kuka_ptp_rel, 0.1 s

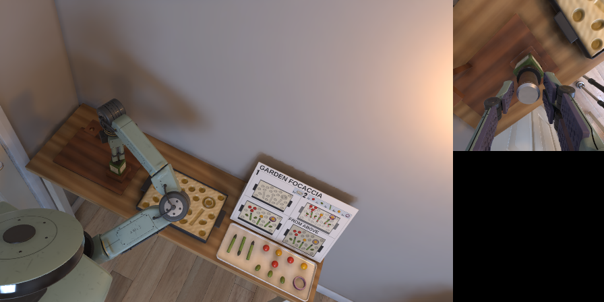R joints 38 111 -64 107 -61 106 112, 605 149 193, 0 0 -100, -55 -83 0, 42. Torso joints 617. Base. Camera 95 -355 1397, 54 11 -84, 49 -85 20

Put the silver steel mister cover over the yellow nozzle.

PTP_REL {A1 -0.31, A2 0.67, A3 0.82, A4 -1.21, A5 0.63, A6 1.00, A7 -0.19}
GRIP(60.5)
